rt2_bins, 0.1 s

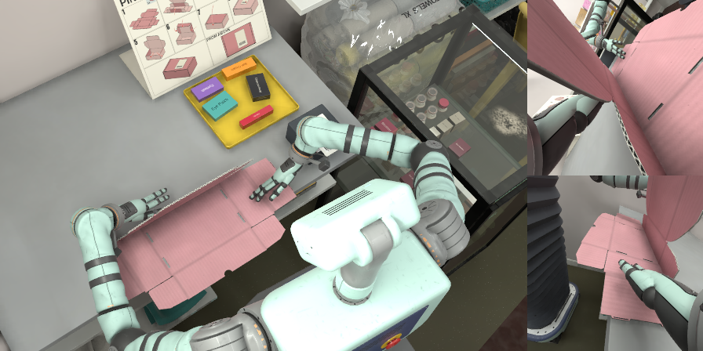R 393 -153 851, -40 -4 -91, 27 95 -16, 28, tips 46 87 62, 22 121 79, 9 135 76. L 512 219 880, 24 -14 -96, -16 97 -18, 23, tips 44 -88 62, 23 -120 82, 3 -127 88. Base. Camera -184 380 2340, 39 -30 -87, -50 -86 7

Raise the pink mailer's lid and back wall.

0 128 128 128 128 128 128 214 128 128 128 128 128 128 128 126 130 125 128 126 128 122 126 181 128 128 128 128 128 128 128 128 128 128 128 128
